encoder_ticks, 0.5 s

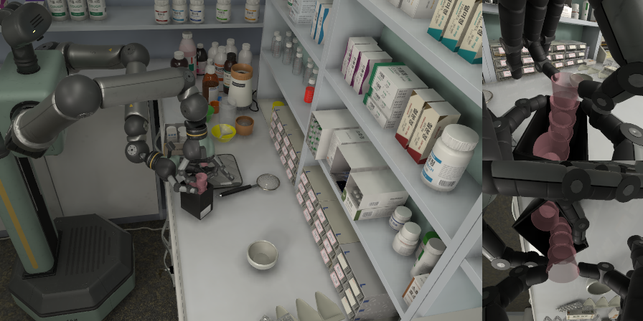R joints 146 34 -144 94 -80 30 121, 553 -387 143, 6 -24 -97, 99 17 2, 29, tips 0 -24 128, 23 83 143, 0 23 131, -23 87 141. L joints 106 -20 -113 86 -17 -59 -133, 547 -376 123, 77 -63 -10, -63 -78 2, 42, tips 0 33 145, 23 -99 133, 0 -28 146, -23 -100 131. Torso joints 577. Camera 434 -1273 992, 20 74 -65, 98 -20 7
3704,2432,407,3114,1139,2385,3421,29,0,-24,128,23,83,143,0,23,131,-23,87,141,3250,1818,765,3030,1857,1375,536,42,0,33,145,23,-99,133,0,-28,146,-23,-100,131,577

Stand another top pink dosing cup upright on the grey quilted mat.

3703,2432,406,3114,1140,2385,3421,14,0,-21,127,23,84,142,0,17,129,-23,91,138,3248,1815,758,3027,1862,1375,538,41,0,30,145,23,-103,129,0,-27,147,-23,-103,129,577
